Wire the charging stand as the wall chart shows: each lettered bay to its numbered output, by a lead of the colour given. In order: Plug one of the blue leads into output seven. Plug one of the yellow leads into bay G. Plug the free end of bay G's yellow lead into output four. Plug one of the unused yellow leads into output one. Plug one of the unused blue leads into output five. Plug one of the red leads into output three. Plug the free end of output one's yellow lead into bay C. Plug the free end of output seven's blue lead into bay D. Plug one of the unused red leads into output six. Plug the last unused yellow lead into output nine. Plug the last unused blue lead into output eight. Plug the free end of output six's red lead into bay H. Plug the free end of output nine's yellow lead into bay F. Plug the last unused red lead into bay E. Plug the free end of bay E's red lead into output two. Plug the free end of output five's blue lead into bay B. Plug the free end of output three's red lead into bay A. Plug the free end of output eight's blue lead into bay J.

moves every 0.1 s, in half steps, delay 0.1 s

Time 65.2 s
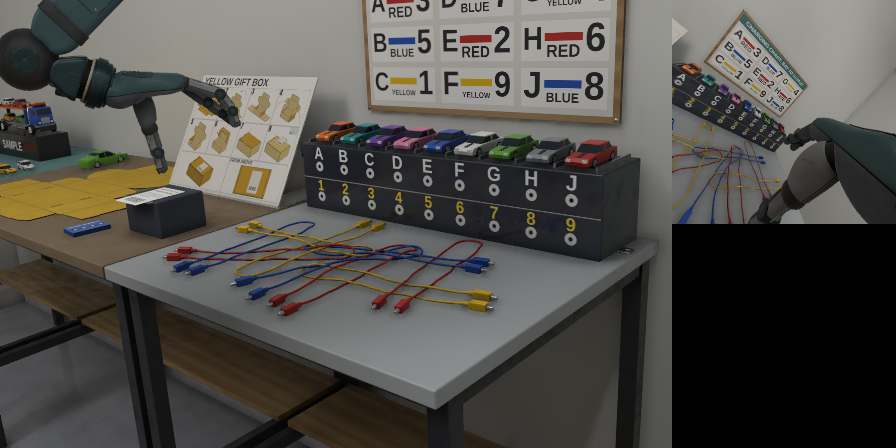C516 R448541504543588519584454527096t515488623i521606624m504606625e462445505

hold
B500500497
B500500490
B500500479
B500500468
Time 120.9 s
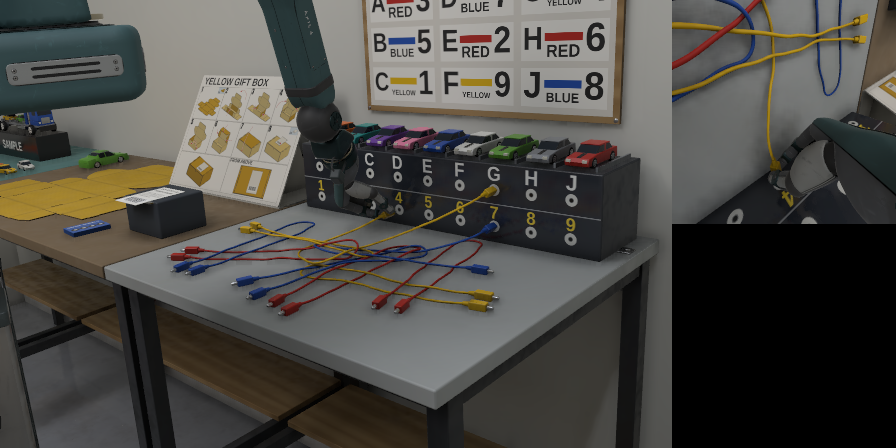C516 R516593584582556514449561561000t516537624i516559626m507545563e469463534

R505500506
R507500507
R507500507
R510500507
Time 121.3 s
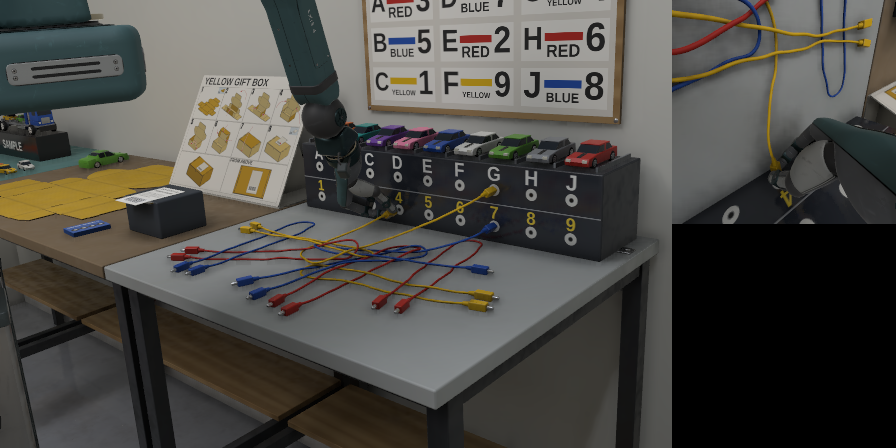C516 R518593585581556514446564555000t516537624i516559626m507545563e469463534

R510498507t499510496
R507498505497498500500
Rt499512496i502486495
Rt500514495i503483493
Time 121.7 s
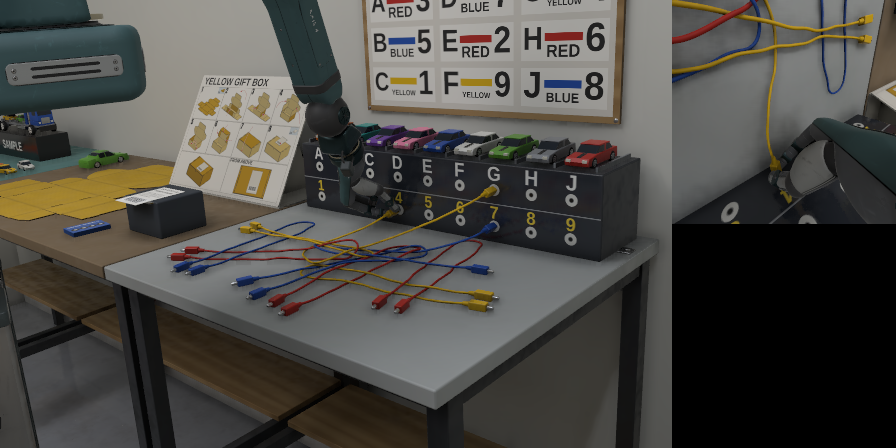C516 R519593586581557514446564555000t516537624i516558626m507545563e469464534

Rt500517494i503481492
Rt501520492i504478490
R505498506499500502500t502529487i506471485
R510496510494498501500t503532485i507468483
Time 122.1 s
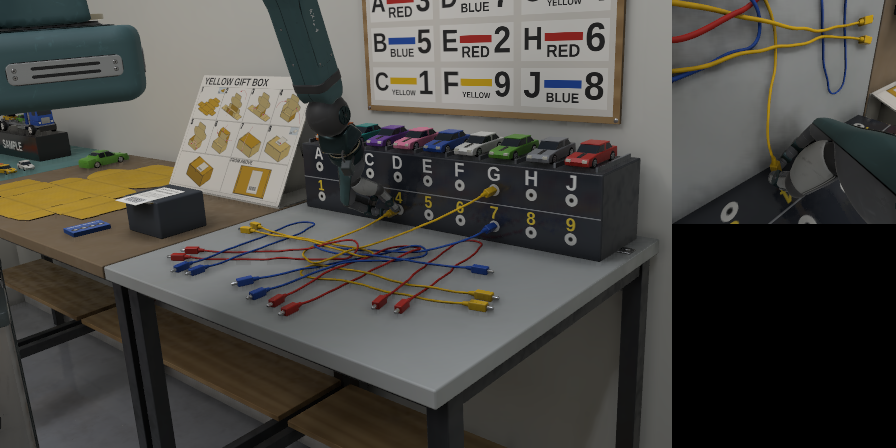C516 R519593586581557514446564554000t516537624i517557625m507545563e469464534

R512496511492496501500t502532484
R514496512494496501500
R514496512
R514496512
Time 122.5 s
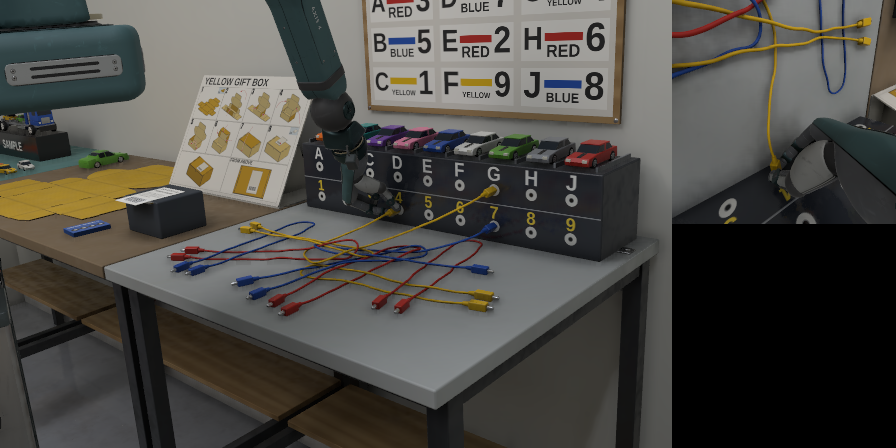C516 R520592587580559513443566549000t517538623i516558625m507545563e469464534

R514496512501498498500
Rt502530485i507467482
hold
hold
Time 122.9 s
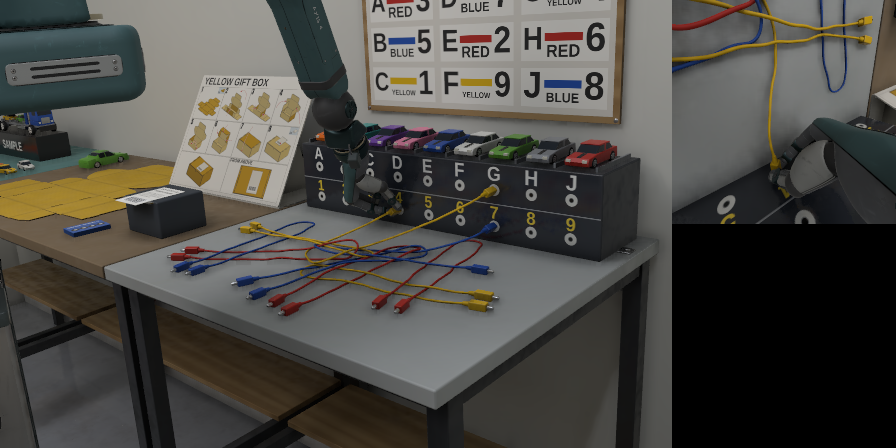C516 R520592587580559513443566549000t517538623i516558625m507545563e469464534

R505498506
R502500501500500500500t500528487i506468484
R495502497t500526488i506470485
R495502497t500525489i505471486
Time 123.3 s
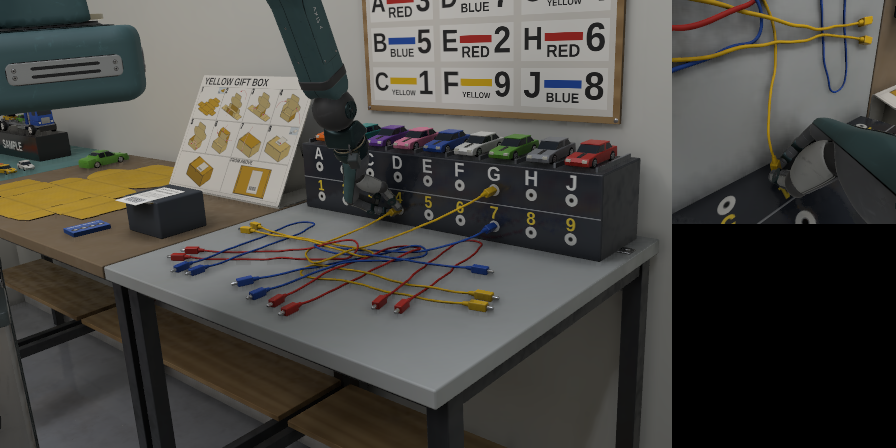C516 R520592587580559513443566549000t517538623i516558626m507545563e469464534

Rt501525489i505472486
Rt501524489
Ri504473487
Rt501524490
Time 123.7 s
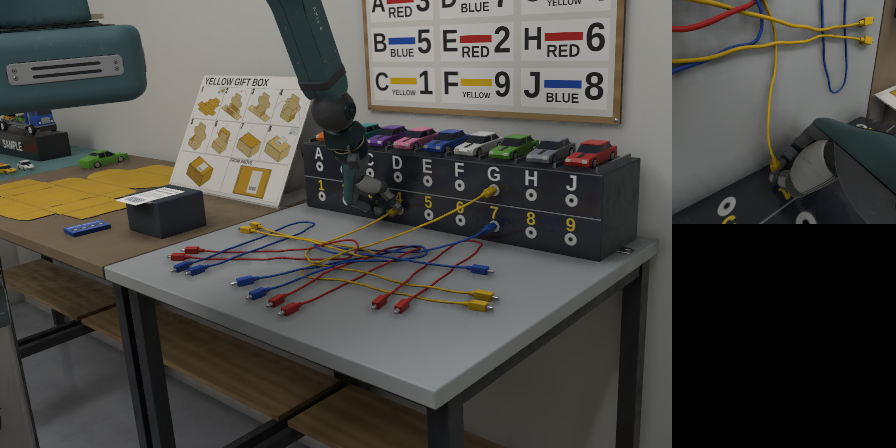C516 R520592587580559514443566549000t515537624i516558626m507545563e469464534

Ri504474487
Rt501518493i503480491
R500502500t500506498i500493498
R502502501500500500500t500499500i498502500
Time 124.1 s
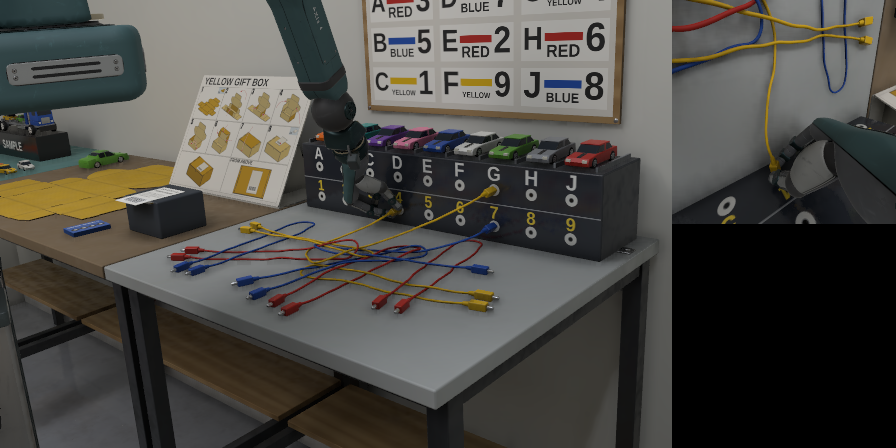C516 R520592587580559514443566549000t515537624i520557626m507545563e469464534

Rt500497500i494504500
R498496503t500495500i498505500
R480484498500496500500t500493500i498507499m500499505
R457470492502498501500t500494500i498505499m500499506
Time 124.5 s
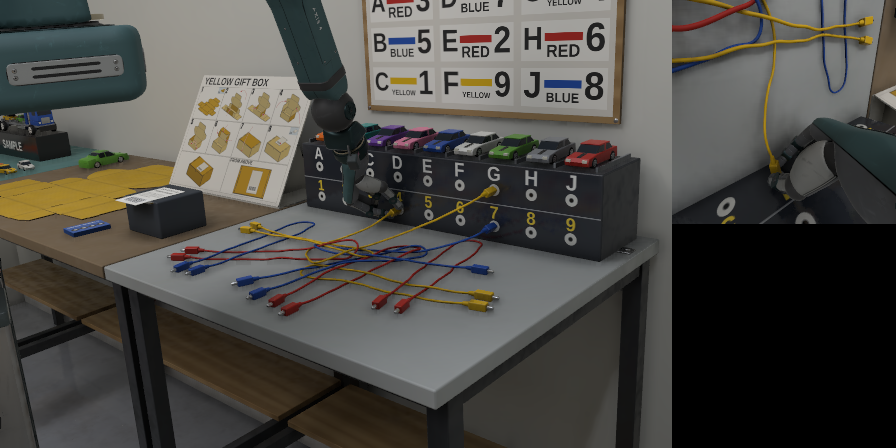C516 R520593587580559514443566549004t515534624i517561626m507545563e469464534

R446464489507512507500i498502500m500500506
R448464490514528515500m500499506
R457468492519542521500m499499505
R461472492524550524500
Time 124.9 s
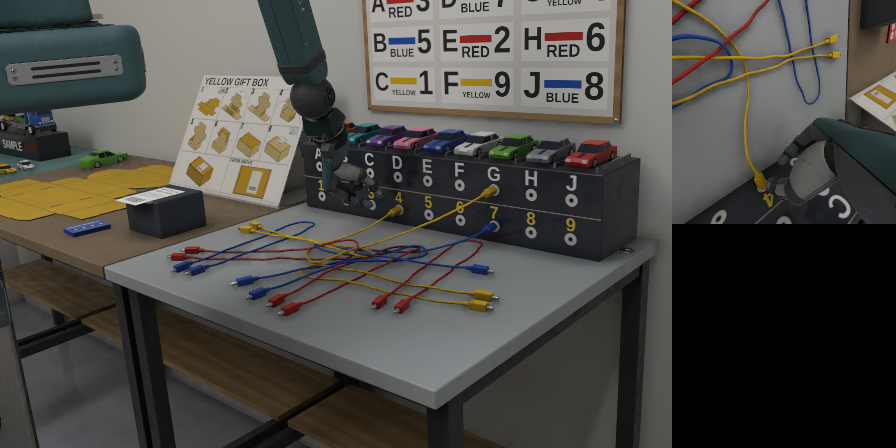C516 R509585585577563509445559560012t515528624i515566626m507544571e465455535

R462474495526552526500m500500502
R459476496525550527500
R459480496525550527500
R460482498525550527500
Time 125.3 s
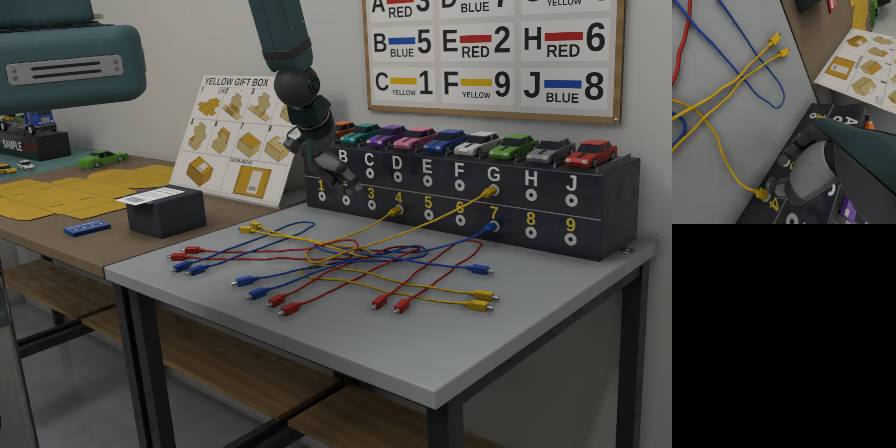C516 R501580583565576495463537585011t515528624i515565626m507543574e462447534

R460484501524548529500
R458486505525548530500
R458490505525548530500
R457492506525548530500
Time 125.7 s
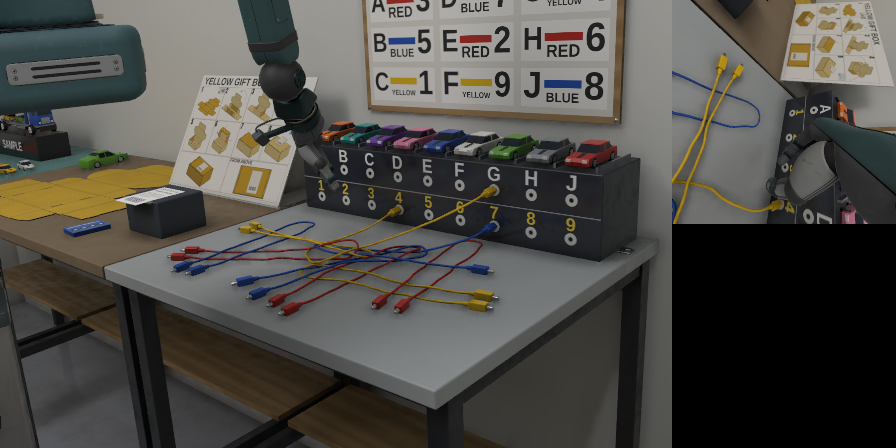C516 R493578583548587491487518597011t515528624i515565626m507543574e459443534

R457494506526546533500
R455496508526546533500
R457500509526546533500
R460502508525544534500
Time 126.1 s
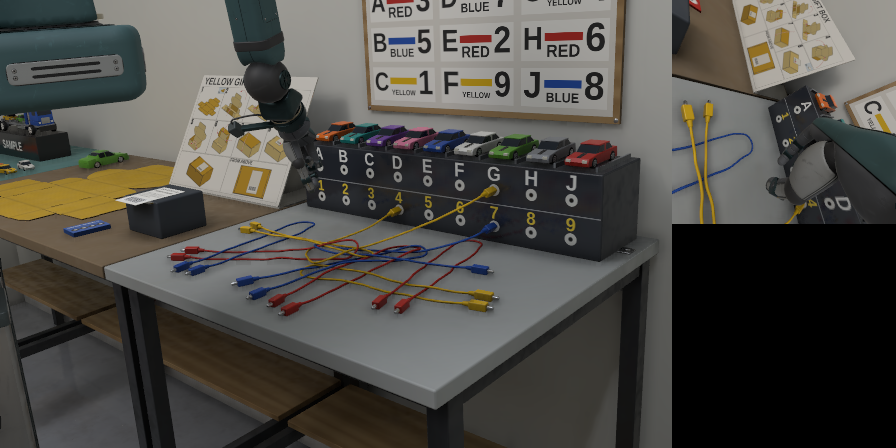C516 R482577585521598497522498598011t515528624i515565626m507543574e457441535

R458506507526544536500
R457508506526544536500
R458514505525544537500
R459518503525542537500
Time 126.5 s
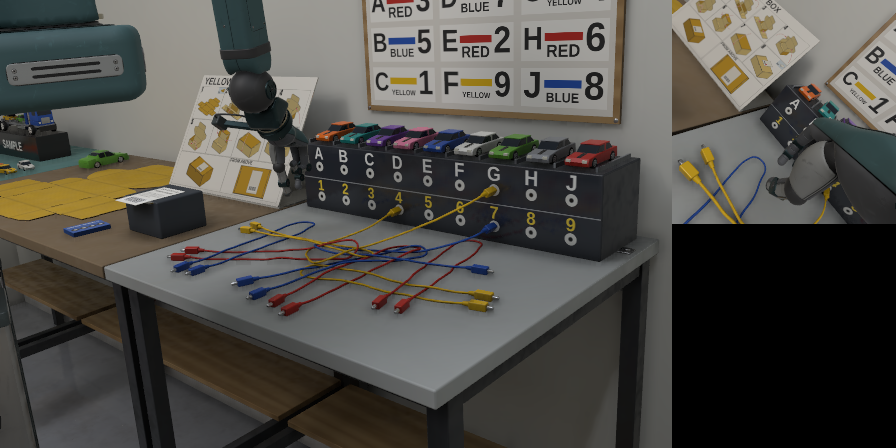C516 R473578587497599512553491585011t515528624i515565626m507543574e454443537

R463524504527542538500
R466532500525542537500
R467540499524538536500
R470544498520530531500
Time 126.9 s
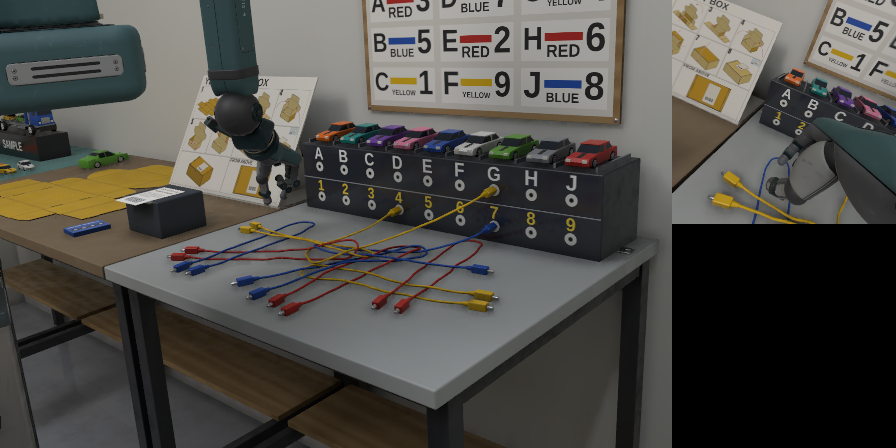C516 R464584588478592533577495564011t515528624i515565626m507543574e452449540

R480530498512518518500
R491512499
R498500499502502501500
R500500500
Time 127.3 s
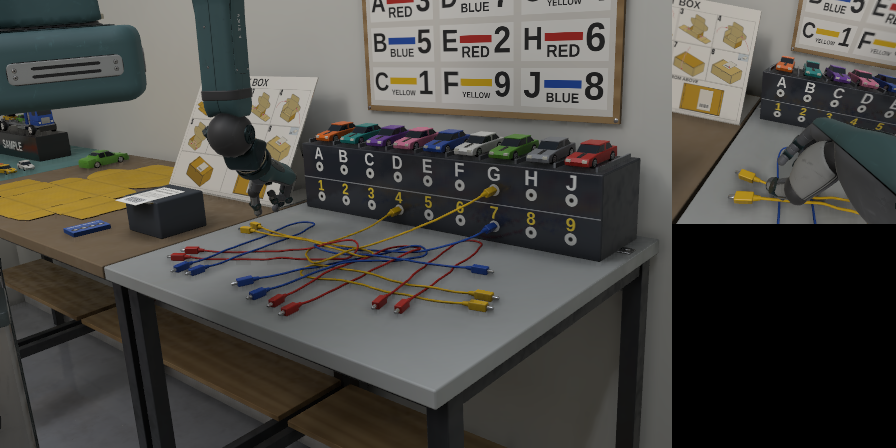C516 R461589588472586542584500555011t515528624i515565626m507543574e451457543

R500500500500500500500
hold
hold
hold
R501500498
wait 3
R486508520500496500500t500501500i500496499
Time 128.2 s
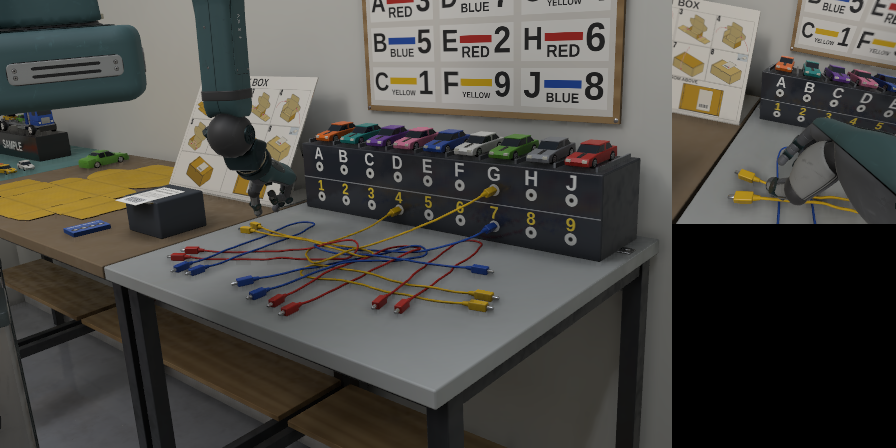C516 R461589588472586543584500555011t515528624i515565626m507543574e451457543

R472516539500492500500t501505499i501492498m500500499
R469522544500490500500t500501500i500497499m500501500
R475524536500492500500t501505499i501495499m500500499
R485528521t499499501i499504501m500500501
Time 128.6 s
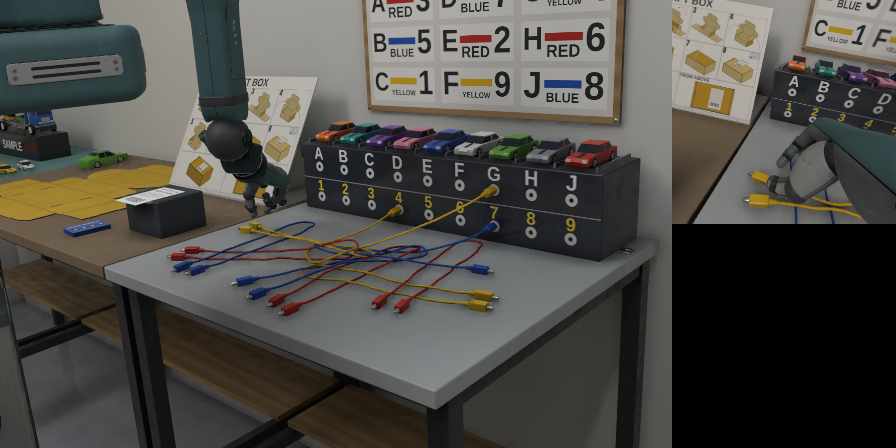C516 R457591594470586541581500559006t516531623i516560624m507543573e448460545

R492528511
R496526502i499505501
R497520500t500499500
R501512498
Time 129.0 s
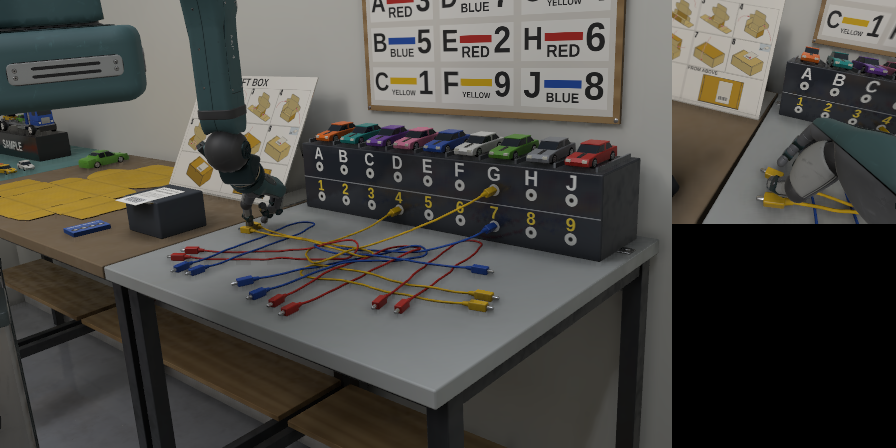C516 R454596597469586541580501560008t515530624i515563625m507543574e446466546

hold
hold
hold
Rt499504500i500496500
